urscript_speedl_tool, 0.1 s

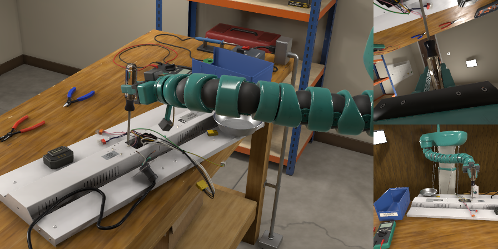R -121 581 1216, -69 29 66, -70 -3 -71, 25. Camera 808, 2 49 87, 100 -3 0

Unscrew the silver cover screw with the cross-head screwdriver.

speedl(in_tool([-0.005, 0.002, -0.002, 0.00, 0.00, 0.00]), a=5)
rq_move(254)
